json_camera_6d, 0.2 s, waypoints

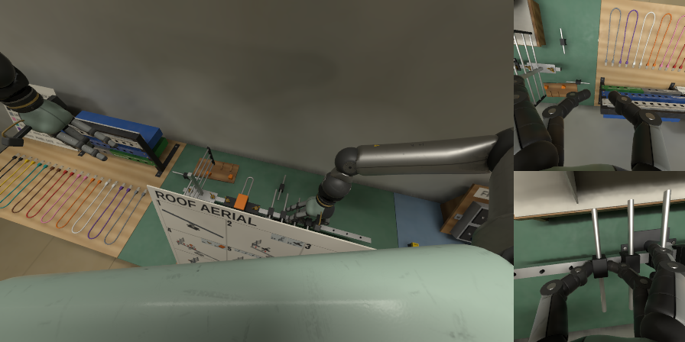R 197 190 717, -12 66 74, -95 -30 11, 16, tips 0 -17 143, 23 78 145, 0 17 146, -23 87 141. L -506 -72 550, 0 52 85, -96 -23 14, 26, tips 0 23 144, 23 -102 129, 0 -21 147, -23 -102 129. Base. Camera 846, 0 -52 -85
{"right": {"position": [0.197, 0.190, 0.717], "rotation": [-0.291, 0.693, -0.660, -0.949, -0.297, 0.106], "gripper": 0.016, "thumb": [0.000, -0.017, 0.143], "index": [0.023, 0.078, 0.145], "middle": [0.000, 0.017, 0.146], "ring": [-0.023, 0.087, 0.141]}, "left": {"position": [-0.506, -0.072, 0.550], "rotation": [-0.269, 0.822, -0.502, -0.963, -0.232, 0.136], "gripper": 0.026, "thumb": [0.000, 0.023, 0.144], "index": [0.023, -0.102, 0.129], "middle": [0.000, -0.021, 0.147], "ring": [-0.023, -0.102, 0.129]}, "base": [0.000, 0.000, 0.000]}

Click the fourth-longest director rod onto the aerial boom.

{"right": {"position": [0.196, 0.192, 0.716], "rotation": [-0.289, 0.692, -0.662, -0.950, -0.295, 0.106], "gripper": 0.016, "thumb": [0.000, -0.017, 0.143], "index": [0.023, 0.079, 0.145], "middle": [0.000, 0.016, 0.147], "ring": [-0.023, 0.087, 0.142]}, "left": {"position": [-0.506, -0.072, 0.550], "rotation": [-0.269, 0.822, -0.501, -0.963, -0.232, 0.136], "gripper": 0.026, "thumb": [0.000, 0.022, 0.145], "index": [0.023, -0.102, 0.130], "middle": [0.000, -0.021, 0.147], "ring": [-0.023, -0.102, 0.129]}, "base": [0.000, 0.000, 0.000]}
